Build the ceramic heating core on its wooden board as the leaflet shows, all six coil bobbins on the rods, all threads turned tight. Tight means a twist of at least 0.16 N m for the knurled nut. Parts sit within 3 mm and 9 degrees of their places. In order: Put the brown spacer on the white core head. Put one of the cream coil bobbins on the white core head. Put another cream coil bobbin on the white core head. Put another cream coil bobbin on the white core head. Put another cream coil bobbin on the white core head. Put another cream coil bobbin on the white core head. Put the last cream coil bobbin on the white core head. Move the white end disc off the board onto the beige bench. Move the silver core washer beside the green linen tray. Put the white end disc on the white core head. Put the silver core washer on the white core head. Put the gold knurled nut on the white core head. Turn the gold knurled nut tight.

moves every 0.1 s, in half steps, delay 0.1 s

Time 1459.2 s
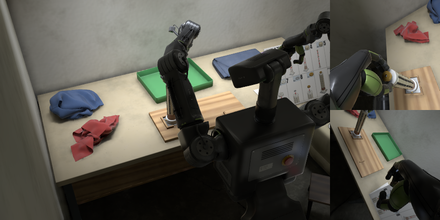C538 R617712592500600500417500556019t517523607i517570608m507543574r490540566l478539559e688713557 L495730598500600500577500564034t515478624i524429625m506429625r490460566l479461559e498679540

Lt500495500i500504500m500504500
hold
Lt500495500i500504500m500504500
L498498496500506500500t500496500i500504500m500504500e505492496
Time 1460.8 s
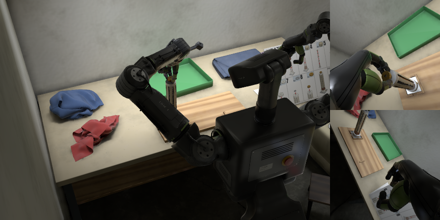C538 R617712592500600500417500556019t517523607i517570608m507543574r490540566l478539559e688713557 L495731598500600499540499409018t516469624i524437625m507436625r490460559l479461554e464677512

L496496499501596498500t498494498i500502499m500503499r500499498
L497496500501596498500e454582501
L497496500500596500500t498495499r499498499l500499499e466600527
L496496499498600499500t498493499l500499500e484600545
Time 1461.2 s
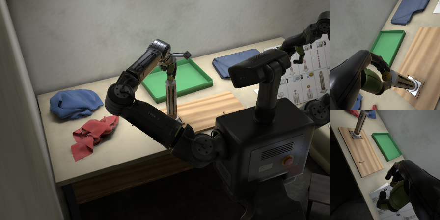C538 R617712592500600500417500556019t517523607i517570608m507543574r490540566l478539559e688713557 L495731598498600500461499408020t516471624i524437625m507436625r490459557l479459552e451696510

L494498498500604497500t499491498
L497498498498606496500i499504499m500505498r500499499l500499500
L500498497497598498500t498493498
L501498498500578497500t498494498m500505498
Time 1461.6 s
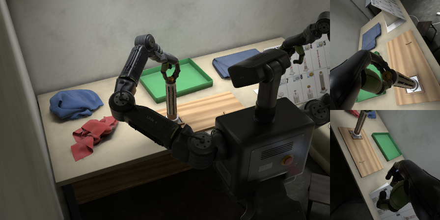C538 R617712592500600500417500556019t517523607i517570608m507543574r490540566l478539559e689713557 L495730598499600500412499452019t516469624i524436625m507435625r490458557l478458552e453706519

L500498497500552497500t498495499i499504500m499504499r500500501
L501498496498524499500i499503500l501501501
hold
L500498497t499496499i500502499m500502499r500500501
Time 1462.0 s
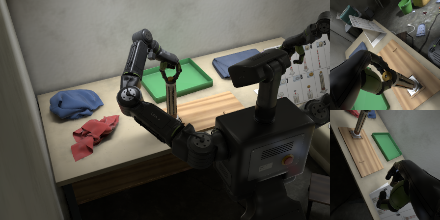C538 R617712592500600500417500556019t517523607i517570608m507543574r490540566l478539559e689713557 L495730598500600501402500482019t515471625i523437625m506436625r490458557l479459552e459708528

Li500501499r500501502l500501502
L498498499t499498500i500501500m500501500r500500501l500500501
Lt500499500i499500500m500501500r500500499l500500499
L500498497500490500500t500502500i500498500m500498500l500499499
